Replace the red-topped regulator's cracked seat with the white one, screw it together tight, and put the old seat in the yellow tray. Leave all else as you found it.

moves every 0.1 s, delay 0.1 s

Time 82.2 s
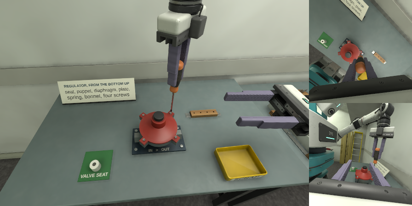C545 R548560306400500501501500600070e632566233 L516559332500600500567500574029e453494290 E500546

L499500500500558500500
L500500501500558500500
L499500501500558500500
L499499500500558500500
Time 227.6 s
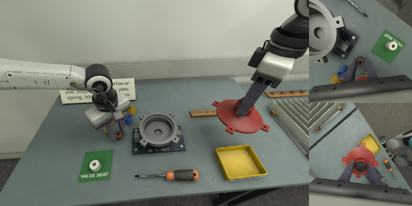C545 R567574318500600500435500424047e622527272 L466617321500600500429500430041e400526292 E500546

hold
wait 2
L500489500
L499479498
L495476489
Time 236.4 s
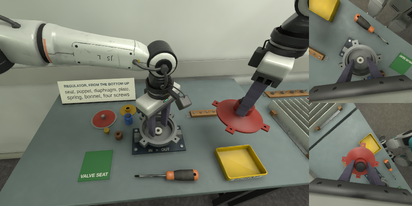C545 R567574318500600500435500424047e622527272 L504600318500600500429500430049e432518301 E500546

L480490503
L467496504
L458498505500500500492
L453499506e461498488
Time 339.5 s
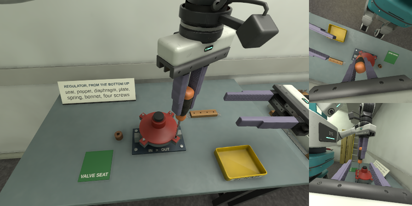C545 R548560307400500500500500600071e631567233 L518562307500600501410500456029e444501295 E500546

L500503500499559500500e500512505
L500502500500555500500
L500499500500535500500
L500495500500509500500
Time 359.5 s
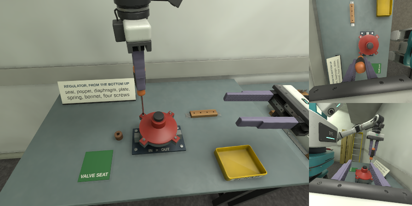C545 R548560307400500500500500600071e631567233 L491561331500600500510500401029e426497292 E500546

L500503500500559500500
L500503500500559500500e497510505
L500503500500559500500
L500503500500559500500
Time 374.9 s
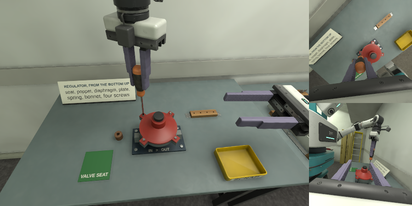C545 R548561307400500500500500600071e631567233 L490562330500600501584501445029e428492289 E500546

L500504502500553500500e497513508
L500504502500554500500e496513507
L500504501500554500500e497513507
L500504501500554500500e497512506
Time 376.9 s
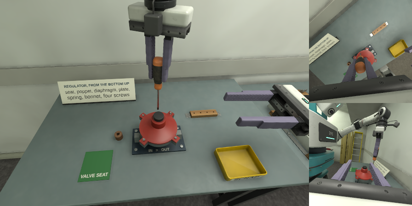C545 R548560306400500500500500600071e631567233 L505558334500600499596500471029e443492290 E500546

L523501497501442500500
L519502496500441500500
L514503496500441500500
L508503497500442500500
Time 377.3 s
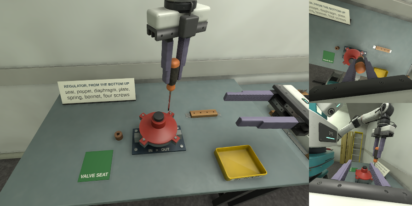C545 R548560306400500500500500600071e631567233 L514559332500600500583500556029e454490287 E500546

L504503498500446500500
L501503499500466500500
L500503499
L500504500
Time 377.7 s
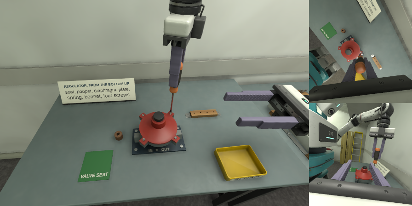C545 R548560307400500500500500600071e631567233 L516560332500600500534500594029e457488285 E500546

L500506500500500500500e496504504
L500505500
hold
hold
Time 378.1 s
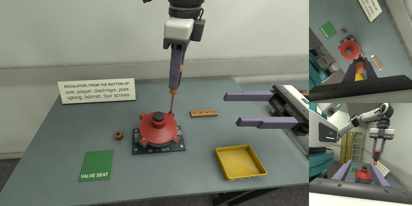C545 R548561307400500500500500600071e631567233 L516561332500600500533500594029e457489286 E500546

L499503500500525500500
L499503500500549500500
L499503501500558500500
L499503501499559500500
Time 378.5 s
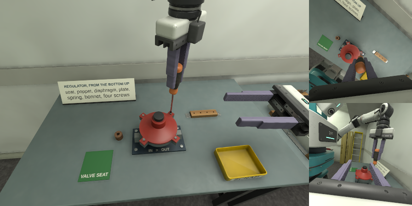C545 R548561307400500500500500600071e631567233 L516561332500600500572500569029e455490288 E500546

L499503501499559500500
L499503501500559500500
L499503501500559500500
L500503502499559500500
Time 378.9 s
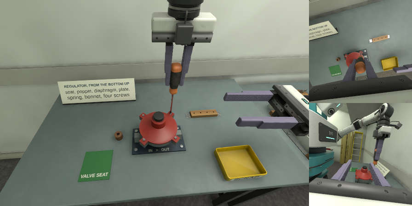C545 R548561307400500500500500600071e631567233 L516561332500600501599500488029e453495291 E500546

L500503502499559500500e499509505
L500503501500559500500
L500503500500559500500
L500503501500559500500
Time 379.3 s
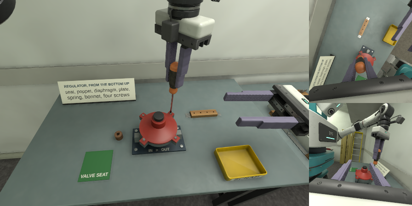C545 R548560307400500500500500600071e631567233 L516561332500600500554500416029e452499293 E500546

L500503501500559500500
L501503501500559500500
L501503501500559500500
L501503501500559500500
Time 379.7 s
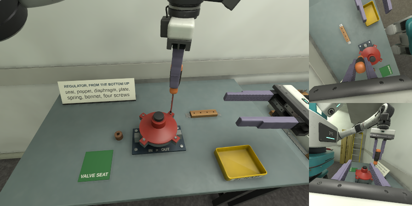C545 R548560307400500500500500600071e631567233 L516561333500600500469500405029e451503295 E500546

L501503500500559500500e500505502
L501503500500559500500
L501503500500559500500
L500503500500559500500
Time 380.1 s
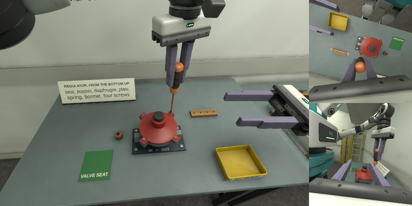C545 R548560307400500500500500600071e631567233 L516561332500600500407500463029e451505296 E500546

L500503499500559500500
L500502499500555500500
L500499500500534500500
L500495501500508500500
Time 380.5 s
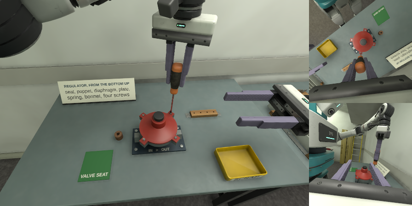C545 R548560307400500500500500600071e631567233 L516561332500600500409500542029e451508298 E500546

L500494501500478500500
L500497500500454500500
L500500501500445500500e499491496
L499500501500443500500
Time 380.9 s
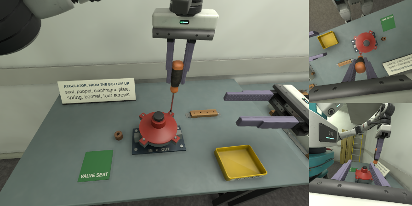C545 R548560306400500500500500600071e631567233 L516560332500600500400500501029e452507297 E500546

L499499501500442500500
L500499501500442500500
L499500500500442500500
L499500500500442500500
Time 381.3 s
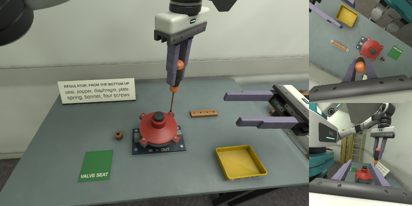C545 R548560306400500500500500600071e631567233 L516560333500600500436500424029e452504296 E500546

L499500500501442500500
L499500500501442500500
L499500500500442500500
L499499500500442499500e501490495
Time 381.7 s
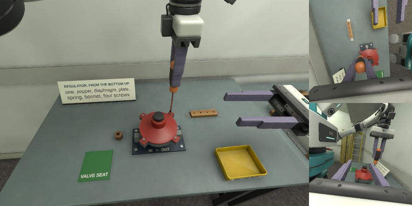C545 R548560306400500500500500600071e631567233 L516560333499600500518500402029e452501294 E500546

L500499499500442500500
L499499499500442500500
L500500499500442500500
L500500499500442500500
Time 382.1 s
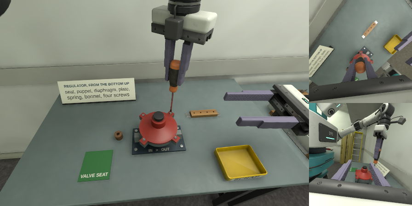C545 R548560306400500500500500600071e631567233 L515560332500600500588500452029e452497292 E500546

L500500498500442500500
L500499498500442500500e504488492
L500500499500442500500
L501500500500442500500
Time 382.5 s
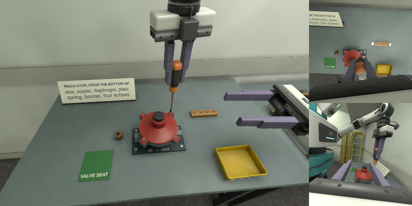C546 R548560306400500500500500600071e632567233 L515560332500600500593500537029e453493290 E500546

L501500500500443500500
L501501499500447501500
L501504499500466501500
L500507500500488500500
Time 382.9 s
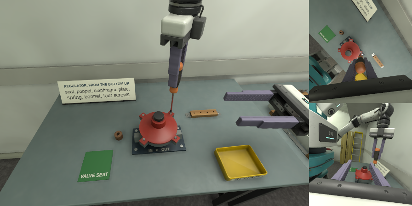C545 R548560307400500500500500600071e631567233 L516560332500600500538500593029e456489287 E500546

hold
hold
L500503500
hold
L500503500500504500500
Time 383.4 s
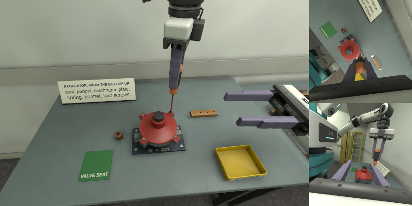C545 R548560307400500500500500600071e631567233 L516561332500600500533500594029e456489286 E500546

L500503500500525500500
L499503501499547500500
L499503501499557500500e494508507
L499503501500559500500
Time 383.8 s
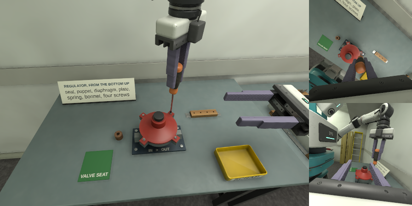C545 R548560307400500500500500600071e631567233 L516561332500600500572500570029e455491288 E500546

L499503501500559500500
L499503501500559500500
L499503502499559500500
L500503502499560500500
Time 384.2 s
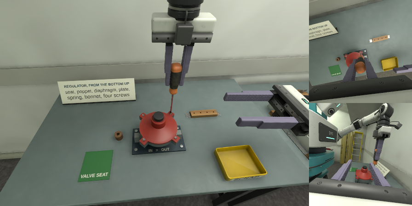C545 R548561307400500500500500600071e631567233 L516561332500600500599500489029e453495291 E500546

L500503501500560500500
L500503501500559500500
L500503501500559500500e498507504
L500503501500559500500
